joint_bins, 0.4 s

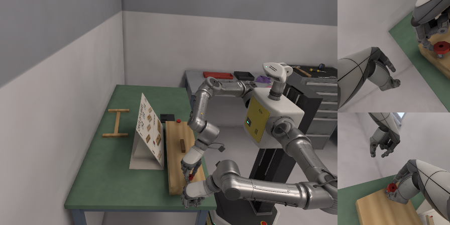R joints 113 0 -92 54 -89 51 -134, 578 341 114, 0 0 -100, 80 59 0, 14, tips 15 29 134, 17 69 135, 7 49 67, -11 47 60. L joints 39 93 -38 95 -90 52 -169, 598 478 103, 0 0 -100, -100 8 0, 14, tips 15 -29 134, 16 -72 135, 7 -47 80, -11 -43 71. Torso joints 607. Base. Camera 799 1021 866, -12 -85 -51, -99 10 7

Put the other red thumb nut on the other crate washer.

126 127 127 127 127 126 128 0 128 128 128 128 128 128 128 128 128 128 128 128 128 128 128 128 128 128 128 34 128 128 128 128 128 128 128 128 128 128 128 128 128 128 128 128
